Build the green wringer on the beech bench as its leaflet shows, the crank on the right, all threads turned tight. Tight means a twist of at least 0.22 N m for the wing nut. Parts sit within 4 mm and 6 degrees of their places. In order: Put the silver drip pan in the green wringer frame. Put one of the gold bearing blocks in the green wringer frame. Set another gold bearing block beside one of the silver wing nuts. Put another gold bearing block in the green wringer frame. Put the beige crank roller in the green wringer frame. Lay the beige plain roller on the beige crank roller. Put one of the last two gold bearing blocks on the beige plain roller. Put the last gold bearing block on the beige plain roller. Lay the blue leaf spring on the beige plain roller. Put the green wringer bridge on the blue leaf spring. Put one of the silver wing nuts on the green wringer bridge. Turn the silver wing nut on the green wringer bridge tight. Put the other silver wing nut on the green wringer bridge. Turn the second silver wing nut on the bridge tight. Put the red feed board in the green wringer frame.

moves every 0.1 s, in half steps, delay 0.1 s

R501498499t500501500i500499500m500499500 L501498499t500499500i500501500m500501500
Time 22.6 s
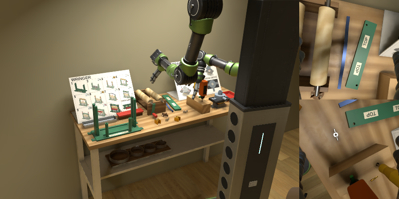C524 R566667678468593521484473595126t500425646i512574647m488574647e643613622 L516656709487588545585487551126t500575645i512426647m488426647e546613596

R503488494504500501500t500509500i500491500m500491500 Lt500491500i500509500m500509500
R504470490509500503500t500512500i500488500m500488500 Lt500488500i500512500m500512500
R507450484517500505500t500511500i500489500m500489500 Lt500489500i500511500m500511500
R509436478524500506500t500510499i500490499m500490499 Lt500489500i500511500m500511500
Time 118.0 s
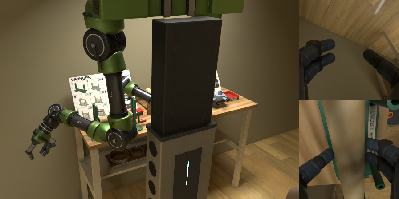C524 R449684610494600497548500412044t500470645i512531647m488531647e537642559 L366690519467594508446488417040t500529645i512472646m488472646e471643491

R502498499t500492501
Rt500495501
hold
Rm500501500
R502494499
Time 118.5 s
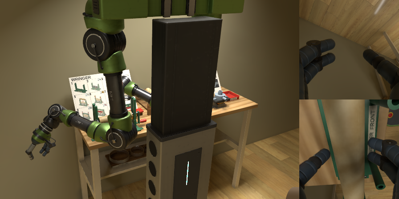C524 R449684610494600497548500412055t500463645i512535647m488535647e537642559 L366690519467594508446488417040t500529645i512472646m488472646e471643491

R502484499
R502468499
R502448499
R502426499t500499500i500501500m500502500
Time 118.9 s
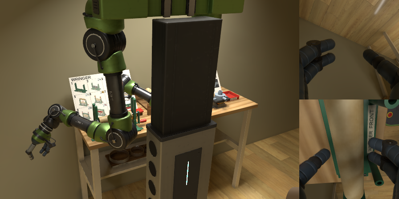C524 R449680610494600497548500412055t500463646i512536647m488535647e536642559 L366690519467594508446488417040t500529645i512472646m488472646e471643491

R502400499500502500500
R507394520500510500500m500501500
R512404555500522503500t500499500i500501500
R521432593498534504500
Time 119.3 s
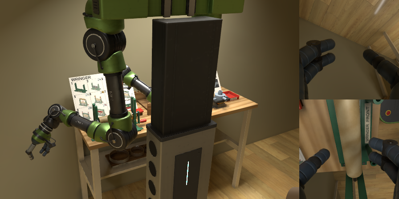C524 R450664614494600497543500410057t500462645i512536647m488537647e532641562 L366690519467594508446488417040t500529645i512472646m488472646e471643491

R525458619497542507500
R530478633497546509500
R530490637499550508500
R531496639500554510500
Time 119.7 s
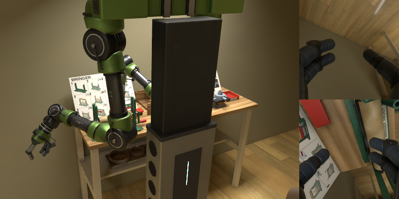C524 R453658635488599497519500402057t500462645i512537647m488537647e527638571 L366690519467594508446488417040t500529645i512472646m488472646e471643491

R530498637501556509500
R532498636502558510500
R530498638502558510500
R536498636505560511500
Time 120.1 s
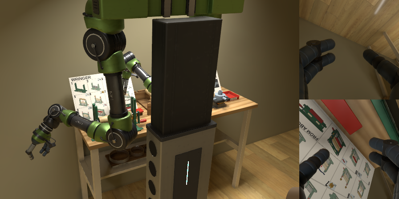C524 R458658658483598502486500401057t500462645i512537647m488537647e523633582 L366690519467594508446488417040t500529645i512472646m488472646e471643491

R546498632505560511500
R561496623507560510500
R579496613507560510500
R598496595507558510500
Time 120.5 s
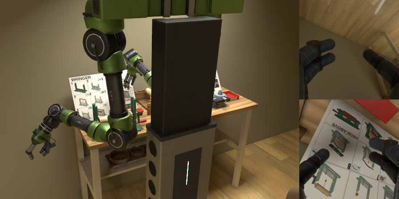C524 R466658680479597511453500412057t500462645i512537647m488537647e522627593 L366690519467594508446488417040t500529645i512472646m488472646e472643491

R614498579507556507500
R625498564507554507500
R630500553507552507500
R633506547507550507500
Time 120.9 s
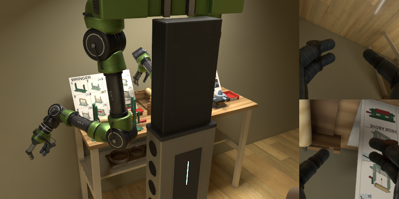C524 R486658693479595522427500431057t500462645i512537647m488537647e527627597 L366690519467594508446488417040t500529645i512472646m488472646e472643491

R630516543508546504500
R608534536507538503500
R573556524506528501500
R536564514503516500500
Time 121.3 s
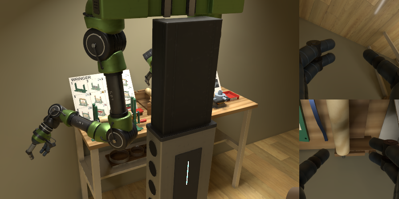C524 R505663700483594529413500450057t500462645i512537647m488537647e534629597 L366690519467594508446488417040t500529645i512472646m488472646e472643491

R512558506
R502544506
R500530503
R500518503
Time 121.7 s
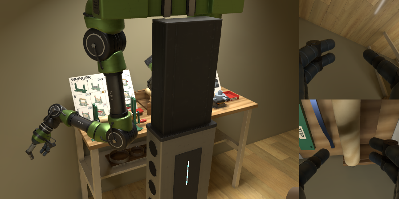C524 R506672701484594530412500453057t500462645i512537647m488537647e534629597 L366690519467594508446488417040t500529645i512472646m488472646e471643491

hold
hold
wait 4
R500498497
hold
